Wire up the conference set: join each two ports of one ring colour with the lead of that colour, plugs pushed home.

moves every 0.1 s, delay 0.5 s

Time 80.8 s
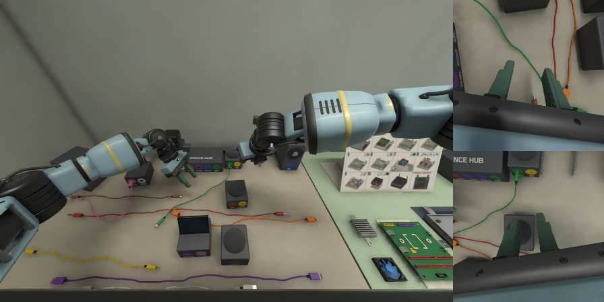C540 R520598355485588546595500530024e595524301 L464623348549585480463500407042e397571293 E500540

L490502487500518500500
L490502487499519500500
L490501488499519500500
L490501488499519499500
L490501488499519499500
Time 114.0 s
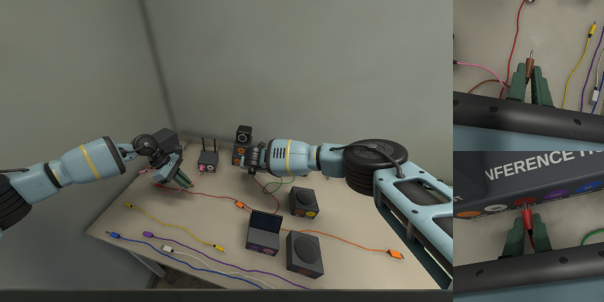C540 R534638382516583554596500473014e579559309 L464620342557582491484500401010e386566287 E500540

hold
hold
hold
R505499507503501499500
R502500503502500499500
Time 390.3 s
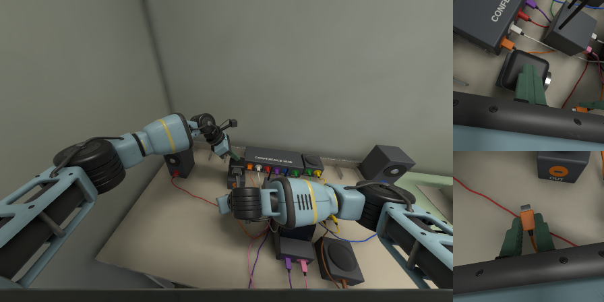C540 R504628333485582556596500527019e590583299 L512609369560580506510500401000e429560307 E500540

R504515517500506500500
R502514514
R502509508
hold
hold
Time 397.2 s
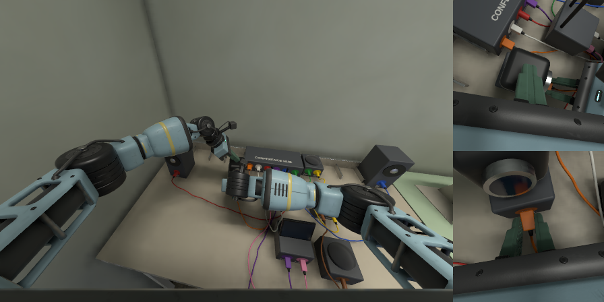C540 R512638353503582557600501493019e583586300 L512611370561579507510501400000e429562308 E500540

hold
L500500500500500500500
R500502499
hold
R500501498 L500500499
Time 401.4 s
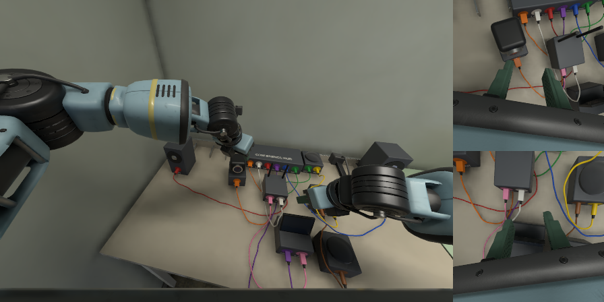C540 R564604317492588547599500516044e640560266 L512589351527588540583500445044e427527307 E500540

B459509500
B471506500
B485503500
hold
hold
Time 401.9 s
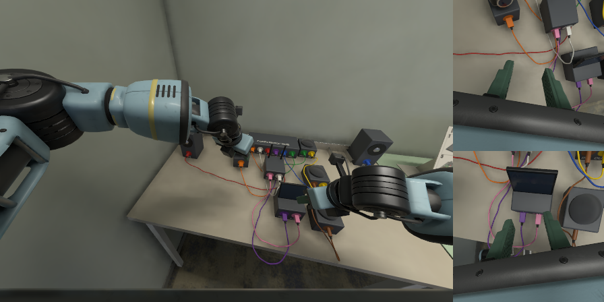C540 R564604318492588547599500516044e640560264 L512589351527588540583500445044e427527305 E500540

hold
hold
hold
hold
hold
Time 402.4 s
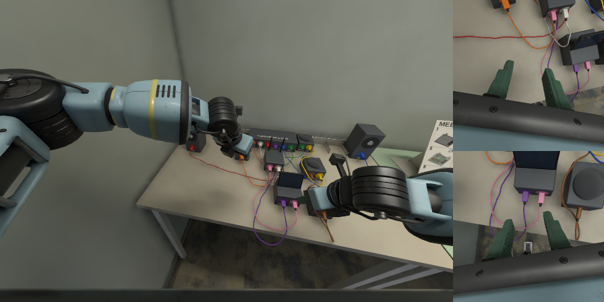C540 R564604317492588547599500516044e640560263 L512589351527588540583500445044e427527304 E500540

hold
hold
hold
hold
hold
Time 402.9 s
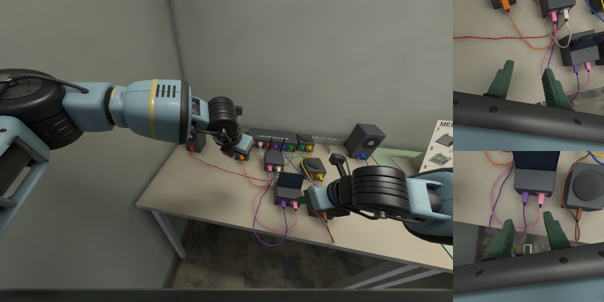C540 R564604317492588547599500516044e640560263 L512589351527588540583500445044e427527305 E500540

hold
hold
hold
hold
hold
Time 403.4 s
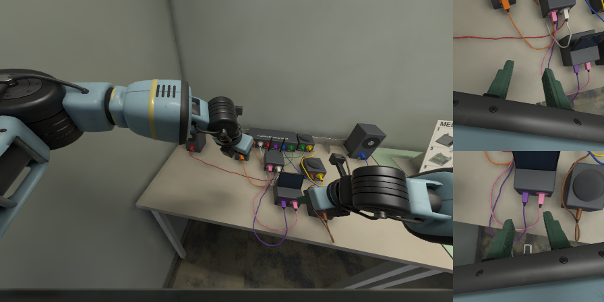C540 R564604317492588547599500516044e640560263 L512589351527588540583500445044e427527305 E500540

hold
hold
hold
hold
hold
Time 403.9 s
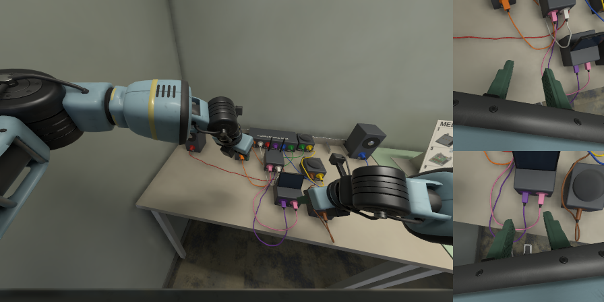C540 R564604317492588547599500516044e640560263 L512589351527588540583500445044e427527305 E500540

done
